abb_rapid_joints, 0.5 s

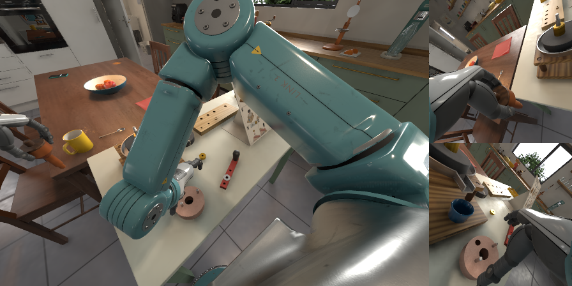R joints 125 -1 -122 123 -89 94 -5, 381 -100 91, 6 -10 -99, 53 -84 12, 96, tips 15 -27 114, 21 121 115, 4 121 116. L joints 92 31 -61 65 76 -72 -6, 681 197 193, 0 0 -100, -82 57 0, 46, tips 17 -14 125, 20 -74 125, 4 -75 125. Torso joints 237. Base. Camera 163 -47 493, 57 -41 -71, -59 -81 0
T_ROB_R: MoveAbsJ [125.3,-1.3,-121.6,123.1,-88.5,94.4,-5.3], vmax, fine, tool0;
T_ROB_R: g_MoveTo 96.0;
T_ROB_R: Set_thumb [15.4,-26.6,114.4];
T_ROB_R: Set_index [21.1,120.5,115.1];
T_ROB_R: Set_middle [4.2,120.6,116.3];
T_ROB_L: MoveAbsJ [92.4,31.1,-61.4,64.9,76.1,-71.7,-5.7], vmax, fine, tool0;
T_ROB_L: g_MoveTo 45.7;
T_ROB_L: Set_thumb [17.0,-14.0,124.7];
T_ROB_L: Set_index [20.2,-74.4,125.1];
T_ROB_L: Set_middle [3.7,-75.1,125.0];
Set_torso [237.4];
Set_base [0.0,0.0,0.0];

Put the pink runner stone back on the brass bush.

T_ROB_R: MoveAbsJ [119.8,-1.0,-121.6,122.1,-91.2,97.2,-1.8], vmax, fine, tool0;
T_ROB_R: g_MoveTo 95.9;
T_ROB_R: Set_thumb [16.2,-26.8,114.3];
T_ROB_R: Set_middle [3.7,121.0,116.3];
T_ROB_L: MoveAbsJ [92.2,31.1,-61.4,64.7,76.1,-71.5,-5.8], vmax, fine, tool0;
T_ROB_L: g_MoveTo 30.9;
T_ROB_L: Set_thumb [17.0,-42.0,118.7];
T_ROB_L: Set_index [19.8,-57.2,121.1];
T_ROB_L: Set_middle [4.3,-66.2,122.7];
Set_torso [238.8];
